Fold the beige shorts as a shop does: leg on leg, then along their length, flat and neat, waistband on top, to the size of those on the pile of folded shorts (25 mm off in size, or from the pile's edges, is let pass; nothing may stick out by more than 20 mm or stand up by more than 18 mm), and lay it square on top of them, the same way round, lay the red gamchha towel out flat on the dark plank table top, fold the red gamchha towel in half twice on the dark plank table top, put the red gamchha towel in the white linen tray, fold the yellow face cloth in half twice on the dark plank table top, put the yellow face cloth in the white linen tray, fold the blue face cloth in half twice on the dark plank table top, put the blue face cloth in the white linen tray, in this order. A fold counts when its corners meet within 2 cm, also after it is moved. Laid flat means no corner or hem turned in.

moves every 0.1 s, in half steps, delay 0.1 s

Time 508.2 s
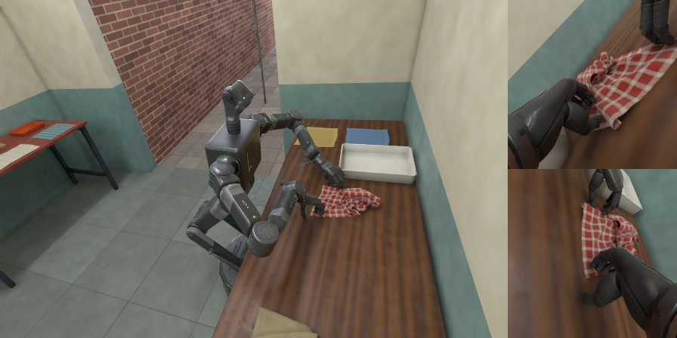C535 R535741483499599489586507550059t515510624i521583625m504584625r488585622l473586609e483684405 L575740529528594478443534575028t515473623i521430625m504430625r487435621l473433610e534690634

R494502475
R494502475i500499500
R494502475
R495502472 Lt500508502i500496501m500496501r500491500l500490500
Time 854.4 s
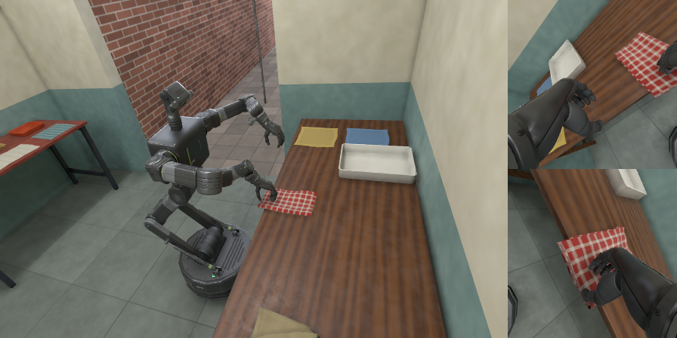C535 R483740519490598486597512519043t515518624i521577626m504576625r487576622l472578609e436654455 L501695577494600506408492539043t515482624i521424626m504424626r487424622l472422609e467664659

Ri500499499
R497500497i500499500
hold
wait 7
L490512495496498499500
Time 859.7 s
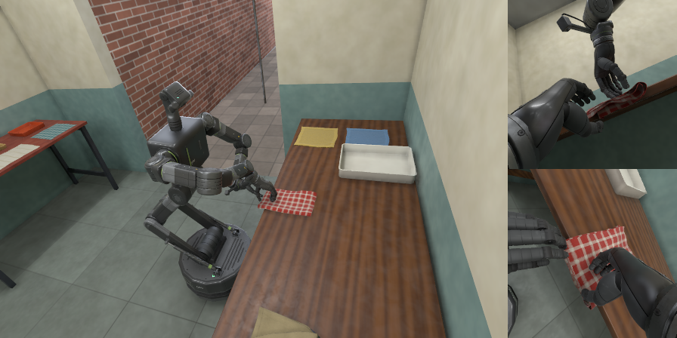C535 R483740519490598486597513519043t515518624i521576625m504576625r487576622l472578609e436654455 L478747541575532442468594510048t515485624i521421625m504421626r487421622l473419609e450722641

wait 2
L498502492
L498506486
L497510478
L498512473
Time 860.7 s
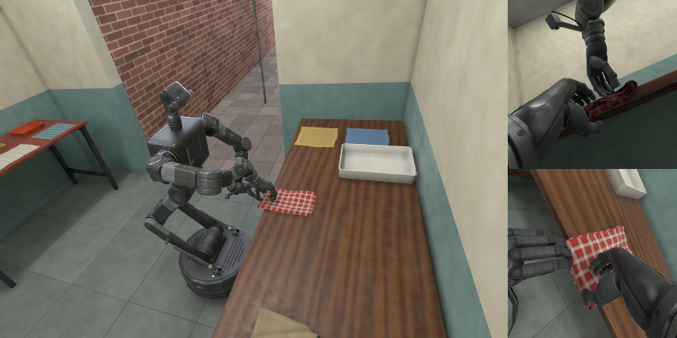C535 R483740519490598486597513519043t515518624i521576626m504576625r487577622l472578609e436654455 L478750535575532442468594510048t515485624i521421625m504421626r487421622l473419609e450725635

Ri500500499 L526496483
L525494486i500501500m500501500r500501500
L518490490
L509486495t500497500i500503500m500503500r500503500l500502500
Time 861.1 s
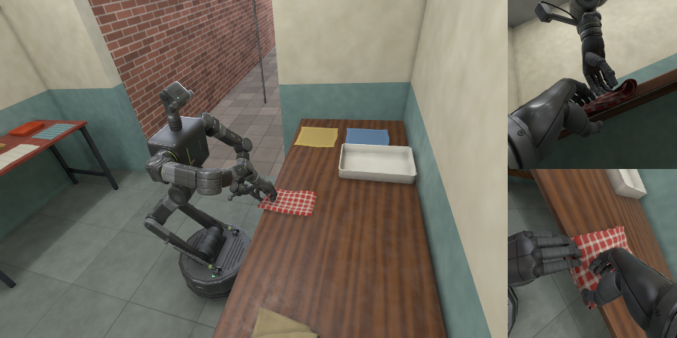C535 R483740519490598486597513519043t515518624i521576625m504576625r487577622l472578609e436654455 L482749532575532442468594510048t515485624i521422625m504421626r487421622l473419609e451725633

Ri500499501 L500480500t500494500m500502500r500506500l500506500e512490504
L496474501t500498500i500502500m500502500r500502500l500501500
L494474502t500497500i500503500m500502500r500505500l500504500
L494476502t501489498i500507499m500504499r500505500l500505500
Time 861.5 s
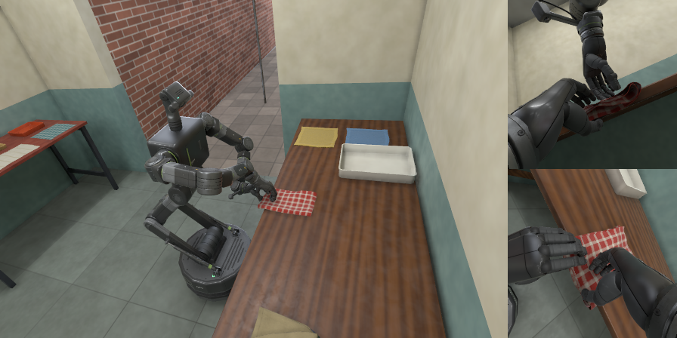C535 R483740519490598486597513519043t515518624i521576625m504576625r487577622l472578609e436654455 L484746531575532442467594510041t515481624i521424626m504424625r487425622l473423609e453724633

L497484503t500499500i500501500m500501500r500502500l500503500
L499488503t500493499i500504499m500503499r500504500l500504500
Lt499504501i500499500m500501500r500498500l500498500
L498496501
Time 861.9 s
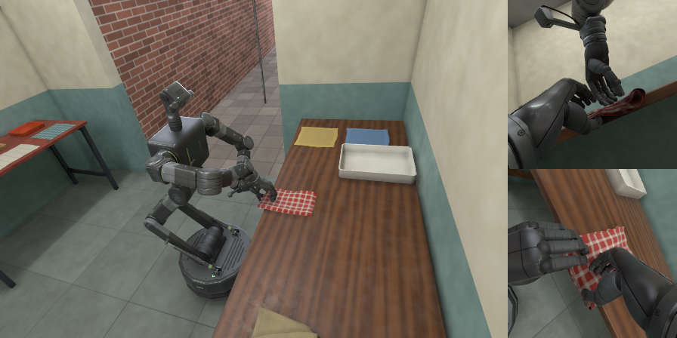C535 R483740519490598486597513519043t515518624i521575626m504576625r487576622l472578609e436654455 L483743532575532442468594510033t515476624i521428625m504427625r487429622l473427609e453723634

hold
Lt500502500
Ri501500500
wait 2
L497498499
hold
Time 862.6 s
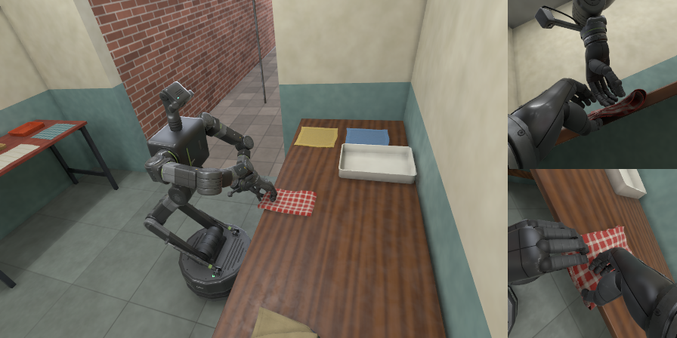C535 R483740519490598486597513519043t515518624i521575626m504576625r487576622l472578609e436654455 L483742532575532442468594510036t515479624i521428625m504427625r487427622l473425609e453723635

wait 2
Ri500501500 L499498503
L499496504
L501496508
Ri499500500 L501494510503500501500
L502494514
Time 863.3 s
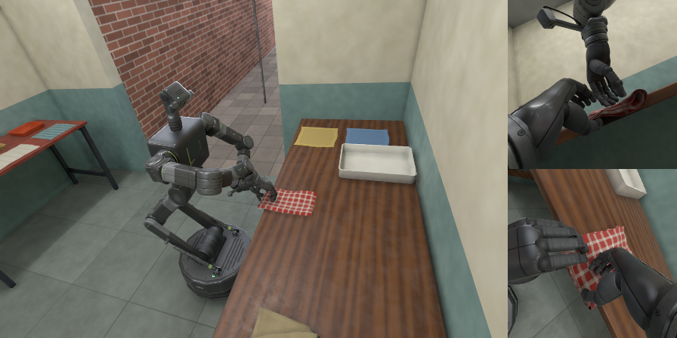C535 R483740519490598486597513519043t515518624i521576625m504576625r487576622l472578609e436654455 L483742533575532442467594510036t515479624i521428625m504427625r487427622l473425609e453722635

L502496514
L502498512
L502498512
L504498511
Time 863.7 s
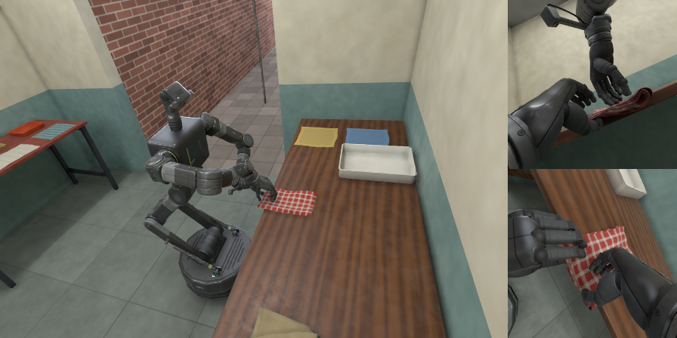C535 R483740519490598486597513519043t515518624i520576625m504576625r487577622l472578609e436654455 L484742535574533442467594511036t515479624i521428625m504427625r487427622l473425609e453721638

L504498513
Ri501500500 L504498511
L504498511
L504498511
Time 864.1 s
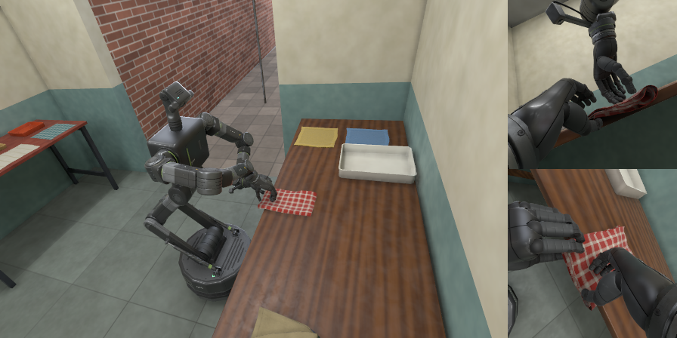C535 R483740519490598486597513519043t515518624i521576625m504576625r487577622l472578609e436654455 L485742538574533442467594511036t515479624i521428625m504427625r487427622l473425609e453720640

L504498513
L503498510
L502498506
hold
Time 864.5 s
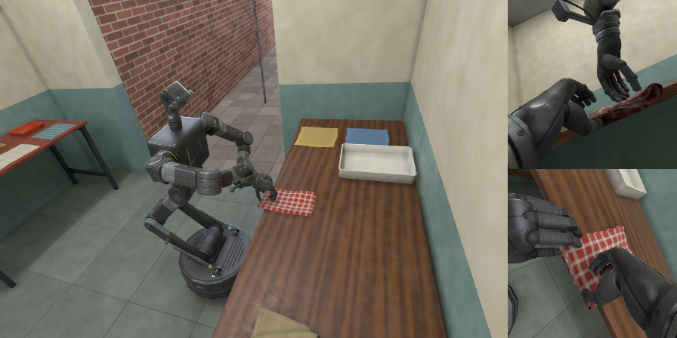C535 R483740519490598486597513519043t515518624i521576625m504576625r487576622l472578609e436654455 L486742540574533442467594511036t515479624i521428625m504427625r487427622l473425609e453719642

L499498503
hold
L498498501
hold
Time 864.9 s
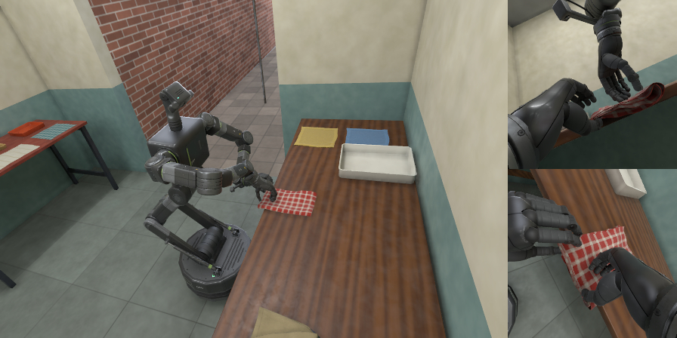C535 R483740519490598486597513519043t515518624i521576625m504576625r487576622l472578609e436654455 L486742541574533442467594511036t515479624i521428625m504427625r487427622l473425609e453718643

L500498500
L501498504499502498500
L503498510
L504500513
Ri499500500 L503500516498500501500
L503500516
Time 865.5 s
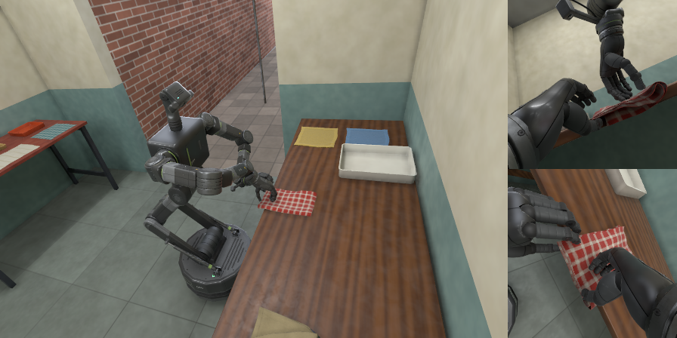C535 R483740519490598486597513519043t515518624i521576625m504576625r487577622l472578609e436654455 L487742542574532441468594511036t515479624i521428625m504427625r487427622l473425609e453717644

L502502514t500501500i500499500m500499500r500499500l500499500
L501504515e502492506
L498506513i500498500r500498500l500499500
Ri501500500 L498508513
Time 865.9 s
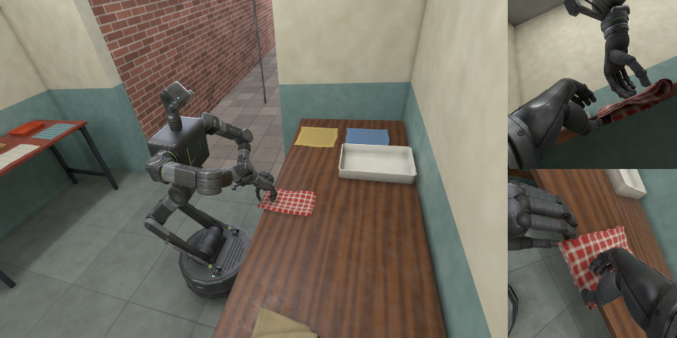C535 R483740519490598486597513519043t515518624i520576625m504576625r487577622l472578609e436654455 L488743545574532441467594510037t515480624i521427625m504427625r487426622l473424609e453716646

L496510512t501501500m500499500l500499500
L495508510
L496504508t500501500
Ri500500501
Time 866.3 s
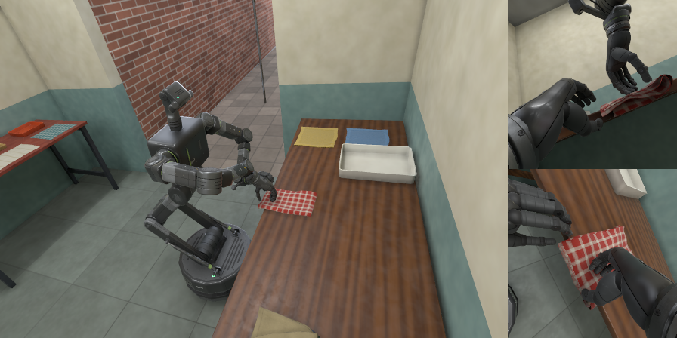C535 R483740519490598486597513519043t515518624i521576625m504576625r487577622l472578609e436654455 L487744548574532441467594510039t515480624i521426625m504426625r487425622l473424609e453716647

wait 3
Ri500501500
hold
Lt500501500i500499500m500499500r500499500l500499500
R493488498 L497500499
R491474497 L496502501t500502500i500498500m500499500r500499500l500498500
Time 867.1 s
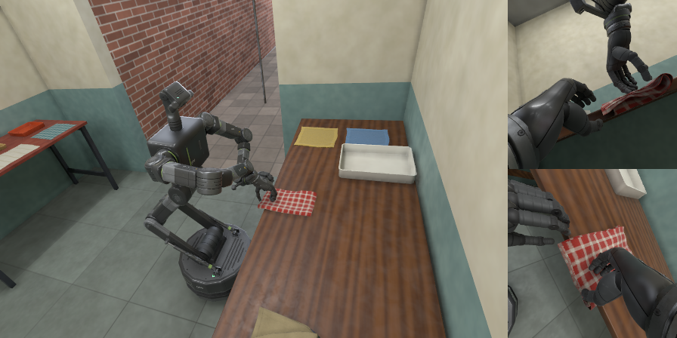C535 R483740519490598486597513519043t515518624i521576626m504576625r487576622l472578609e436654455 L487745548574532441467594510040t515481624i521426625m504425625r487425622l473423610e452715647

R487468494 L495502504t500501500
R485472492 L493502504t500501500m500499500r500499500
R480484492501502497500 L492504502
R482492491504504492500 L494504500
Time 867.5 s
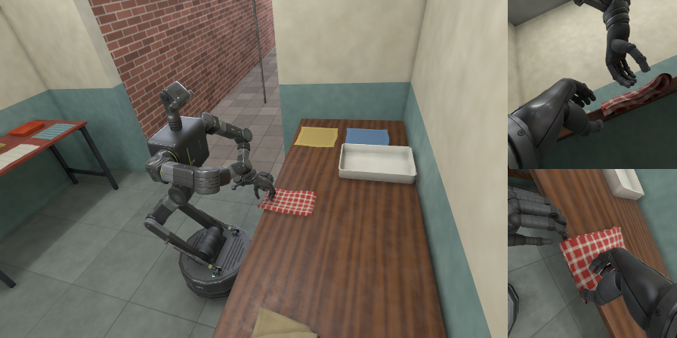C535 R481736518490598486597513519043t515518624i521576626m504576625r487576622l472578609e434651453 L487746549574532441467594510043t515482624i521424625m504424625r487424622l472421610e452716648

R482498491505504490500 L496502499
R482500491507506489500 L496502499t500501500
R482500491508506487500 L496502499500502500500
R484500490511508482500e478520471 L496502499
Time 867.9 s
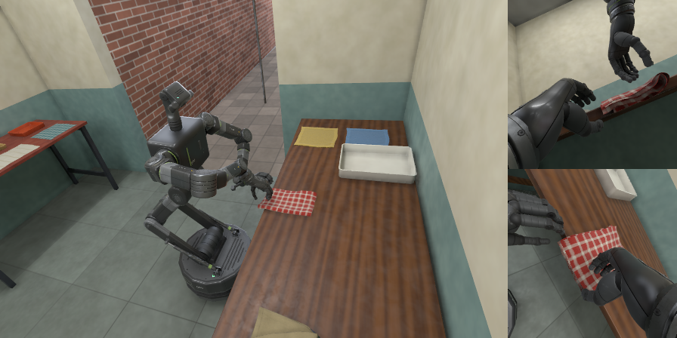C535 R478735516495599489598507516043t515518624i521576626m504576625r487577622l472578609e432652449 L486746549574532441467594510044t515483624i521424625m504424625r487423622l472421610e451716647

R484500490512508479500e479522473 L497502499
R482502489512510479500t500499500m500501500l500501500e475532470 L496502499500502500500
R482504489511510477500e475540470 L496502499
R484500490513510475500 L497500499497502499500i500499500m500499500r500499500l500499500
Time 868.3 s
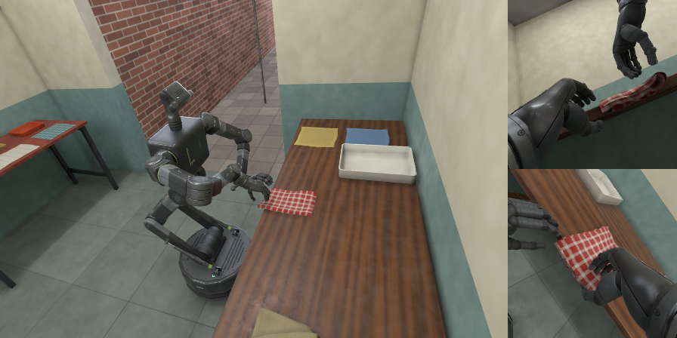C535 R475735515508600497599493511043t515518624i521576626m504576625r487577622l472579609e427657443 L485748549573532440467594511044t515483624i521424625m504424625r487423622l472421610e451716647

R485504492513510475500 L495502497
R485502492513510475500t500499500i500501499r500501500 L495500497500502500500
R485504492514508472500 L497500499
R485504494514508472500i500501500 L497500499500502500500
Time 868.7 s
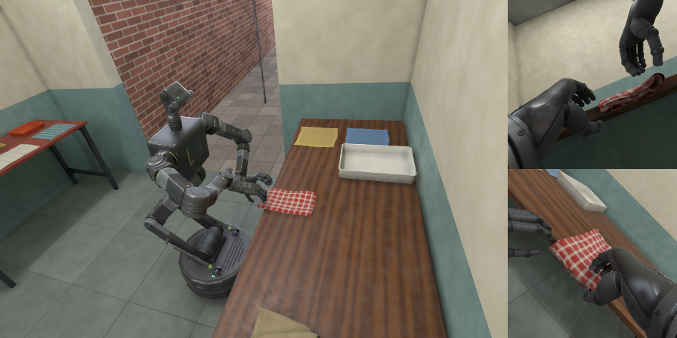C535 R473736513524597504597475502045t515517624i521576626m504577625r487577622l472579609e422666438 L485748548573532439468594510045t515483624i521423625m504423625r487423622l472421610e451717647

R487506494512508473500 L497502497
R490504495510508473500m500501500r500501500l500501500 Lt500501500
R491504497508508474500e484542497 L497500499500502500500
R493504498508506474500e487538500 L497500499
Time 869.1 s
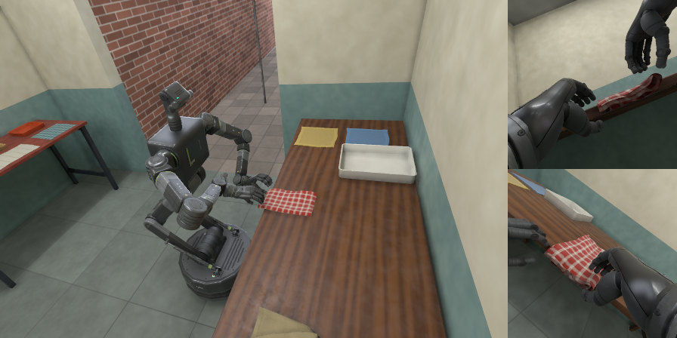C535 R471737512542590510591458495046t515516624i521577626m504577625r487578622l472579610e416677435 L484748548572532438468594511045t515483624i521423625m504423625r487422622l472421610e451717647

R493506498506504475500 L499500498
R493506498505504477500t500499500 L499502496i500499500m500499500r500499500l500499500
R496508499503504476500 L498500494
R496510501502502474500
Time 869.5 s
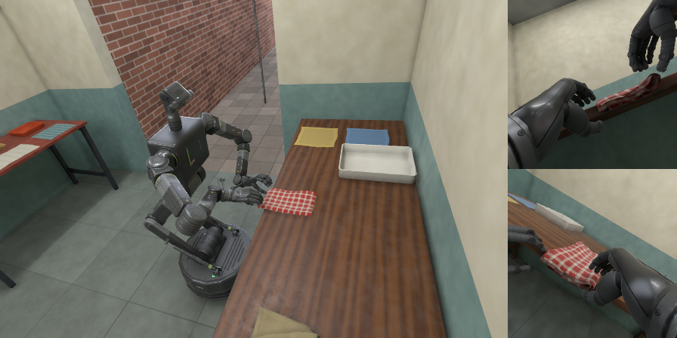C535 R470737512557581513582444489046t515516624i521577626m504578625r487578622l472580610e414685435 L484749548572532438468594511046t515484624i521423625m504422625r487422622l472420610e451717647

R496516501501502472500 L499500496
R496516501501502470500i500501500m500501500r500501500l500501500 L498500494t500501500
R496520501498502469500 L498500492
R496522499498502469500t500499500e482552516 L498500492i500499500m500499500r500499500l500499500
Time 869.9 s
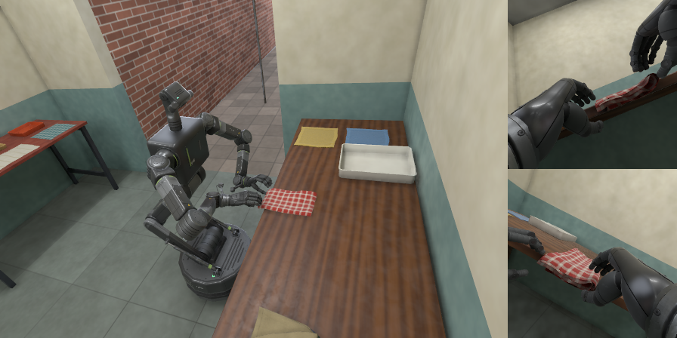C535 R470740512571569512570430487047t515516624i521578626m504578625r487578622l472580610e412693437 L484749547572532438468594511047t515484624i521422625m504422625r487422622l472420610e451717646

R496524499498502469500e480552517 L498500494
R496524501498502469500e478552518 L498500492
R496524501497500472500e477552520 L499500492
R498522501498500473500i500501500m500501500r500501500l500501500e482546521 L499500490t500501500
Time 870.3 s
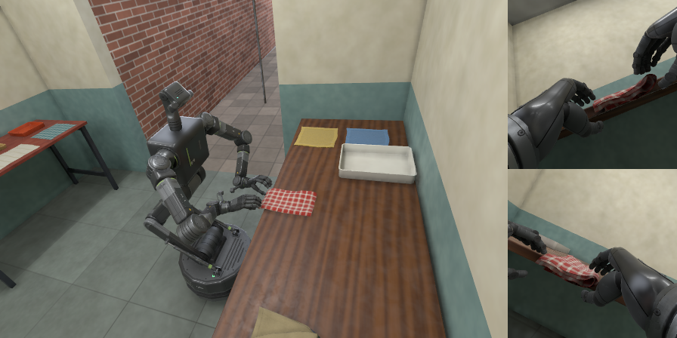C535 R470744512584553510554417487048t515515624i521578626m504578625r487579622l472581610e408703441 L484749545572532438468594511048t515485624i521421625m504421625r487421622l472419610e451718645

R499520498498502475500 L498498488
R498518501497502478500t500499500 L498498488i500499500r500499500l500499500
R498514501499500484500 L500500487
R498510501498500488500t500498500i500501500m500501500r500501500l500501500e491518511 L499500485t500502500i500499500m500499500r501498500l500498500
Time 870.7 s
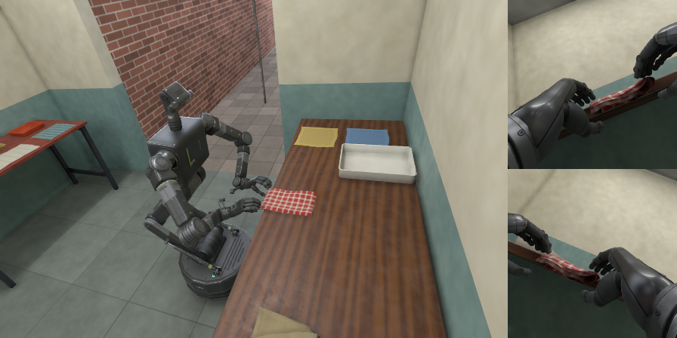C535 R470748512592537509538408489050t515515624i521579626m504579625r487580622l472582610e406711445 L483749543572532438468594511049t515485624i521421625m504421625r487421622l472419610e452719643

R510504497 L506498479
R525500492499500496500i500501500 L513496470r500499500
R540494487 L523492467
R546490485t500502500i500499500m500499500r500499500 L527486468t501498500i500501500m500501500r500502500
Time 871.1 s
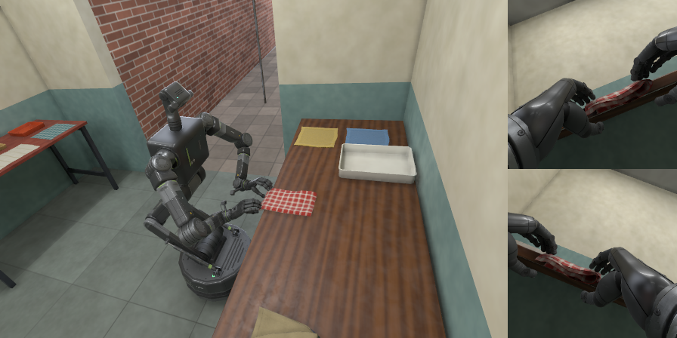C535 R472749512594532509533406489052t515513624i521580626m504580625r487580622l472583610e405713447 L485749539572531438468594511051t514487624i521420625m504420625r488419622l472417610e452721640

R534480489t501505500i500497500r500494500l500494500 L522476478t501495500i500502500r500506500l500506500e518492486
R515472495t500501500i500499500r500499500l500500499 L510468491t500499500i500501500r500501500l500501500
R500474500l500501500 L499474498l500500499
Rt500499500l500502500 L498486501t500501500
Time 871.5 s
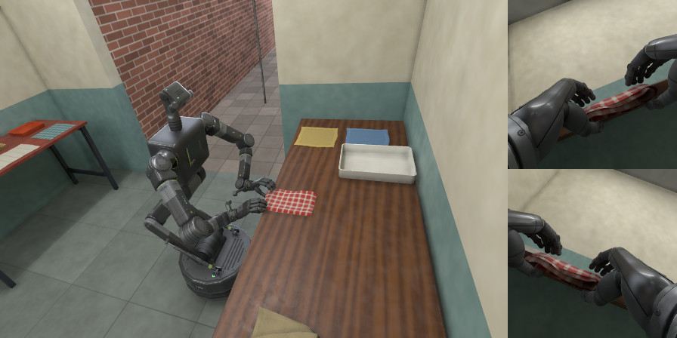C535 R479746510594532509533406490048t515516624i521578626m504579625r487577622l472579609e407710445 L489745534572532438468594511047t515484624i521422625m504421625r487423622l472420610e455720637

hold
hold
hold
hold
hold
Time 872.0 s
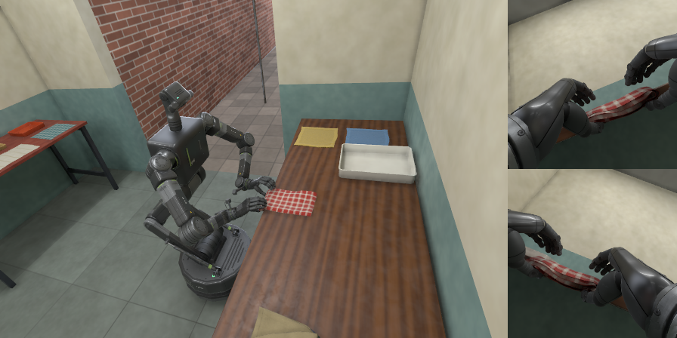C535 R478744510594532509533406490049t515515624i521579626m504579625r487579622l472581609e407710445 L489744534572532438468594511049t515485624i521422625m504421625r487421622l472418609e455719638

hold
R501500502
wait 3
Rt500502500i500499500r500497500l500496500 L498498501t500498500i500501500r500504500l500504500
Rt500507500i500497500m500498500r500494500l500494500 Lt500493500i500503500m500502500r500506500l500506500
R498498501t500504500i500496500m500496500r500497500l500498500 Lt500496500m500504500r500503500l500503500
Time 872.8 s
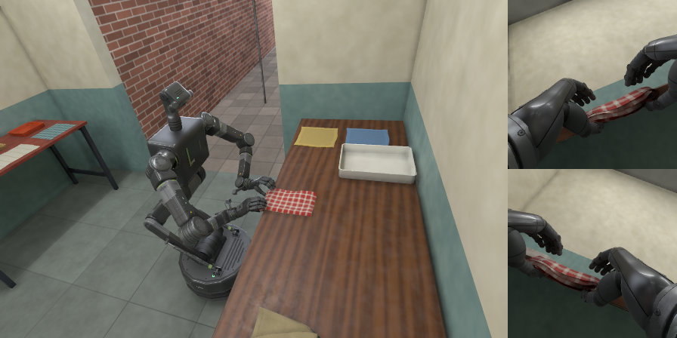C535 R479744510594532509533406490049t515515624i521579626m504579625r487579622l472580609e407710445 L489744534572532438468594511048t515485624i521422625m504421625r487421622l472420609e455719638

Rt501508499i500495499m500497499r500496500l500497500 L498498501t500492499i500504500m500502500r500503500l500503500
R496498499t501500500i500498500m500499500r500499500l500499500 L496498501t500501500i500501500
Rt500501500i500499500r500497500l500497500 Lt500501500m500501500r500503500l500502500
R496498501t500509499i500495500m500497500r500496500l500496500 L496498501t501492499i500504500m500503500r500503500l500503500
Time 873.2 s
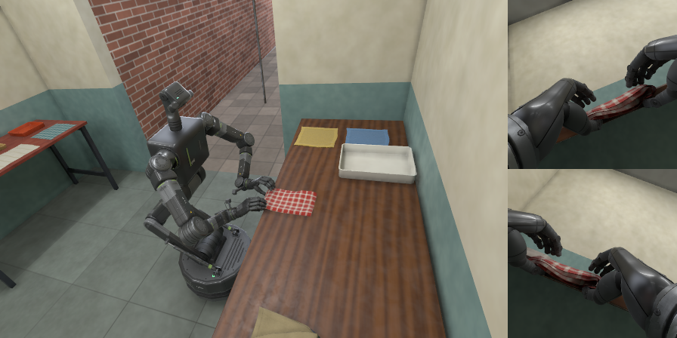C535 R478744510594532509533406490038t516522624i521574625m504576625r487573622l472576609e407710445 L488744535572532438468594511038t515478624i521426625m504424625r487426622l472425609e455719638

Rt499502500i500497500l500497500 L496498501t502479495i499510498m500506498
R498496501t500503500i500495500m500495500r500496500l500495500 L496498501t500499500i500502500m500503500r500504500l501504500
R498496501t500501500i500496500m500496500 L496498501498500501500t499503502i500503501m500504501r500504500l501504500
Rt500503500i500495500m500496500r500495500l500495500 L496498501t499504502r500505500l500505500
